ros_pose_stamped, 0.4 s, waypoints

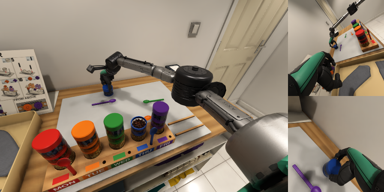R 723 -67 63, 2 2 -100, 97 26 2, 49, tips 14 14 124, 24 77 125, 6 78 124, -10 42 56, -22 42 51. L 492 389 213, 8 -23 -97, -36 90 -25, 16, tips 17 -25 106, 17 -68 108, 6 -43 74, -10 -40 66, -22 -39 59. Base. Head -23 31. Camera 137 -35 440, 71 -33 -62, -39 -92 5
right_pose: {position: {x: 0.7230, y: -0.0667, z: 0.0626}, orientation: {x: 0.609, y: 0.793, z: 0.013, w: 0.003}}
right_gripper: {position: 0.0490}
right_thumb: {thumb_x: 0.0143, thumb_y: 0.0136, thumb_z: 0.1241}
right_index: {index_x: 0.0243, index_y: 0.0773, index_z: 0.1248}
right_middle: {middle_x: 0.0060, middle_y: 0.0778, middle_z: 0.1240}
right_ring: {ring_x: -0.0098, ring_y: 0.0423, ring_z: 0.0559}
right_little: {little_x: -0.0220, little_y: 0.0419, little_z: 0.0508}
left_pose: {position: {x: 0.4921, y: 0.3894, z: 0.2131}, orientation: {x: -0.185, y: 0.975, z: -0.122, w: 0.020}}
left_gripper: {position: 0.0155}
left_thumb: {thumb_x: 0.0172, thumb_y: -0.0252, thumb_z: 0.1064}
left_index: {index_x: 0.0174, index_y: -0.0683, index_z: 0.1079}
left_middle: {middle_x: 0.0058, middle_y: -0.0432, middle_z: 0.0739}
left_ring: {ring_x: -0.0095, ring_y: -0.0402, ring_z: 0.0655}
left_little: {little_x: -0.0216, little_y: -0.0389, little_z: 0.0594}
base: {forward: 0.0000, left: 0.0000, turn_left: 0.000}
head: {pan: -0.399, tilt: 0.547}

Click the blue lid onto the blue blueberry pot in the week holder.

right_pose: {position: {x: 0.7217, y: -0.0677, z: 0.0571}, orientation: {x: 0.609, y: 0.793, z: 0.002, w: -0.003}}
right_gripper: {position: 0.0346}
right_thumb: {thumb_x: 0.0210, thumb_y: 0.0668, thumb_z: 0.1033}
right_index: {index_x: 0.0214, index_y: 0.0502, index_z: 0.1181}
right_middle: {middle_x: 0.0056, middle_y: 0.0519, middle_z: 0.1153}
right_ring: {ring_x: -0.0103, ring_y: 0.0428, ring_z: 0.0558}
right_little: {little_x: -0.0217, little_y: 0.0419, little_z: 0.0508}
left_pose: {position: {x: 0.4962, y: 0.3891, z: 0.2114}, orientation: {x: -0.183, y: 0.975, z: -0.122, w: 0.018}}
left_gripper: {position: 0.0163}
left_index: {index_x: 0.0174, index_y: -0.0683, index_z: 0.1078}
left_middle: {middle_x: 0.0058, middle_y: -0.0432, middle_z: 0.0740}
left_ring: {ring_x: -0.0095, ring_y: -0.0402, ring_z: 0.0656}
left_little: {little_x: -0.0215, little_y: -0.0388, little_z: 0.0593}
base: {forward: 0.0000, left: 0.0008, turn_left: 0.000}
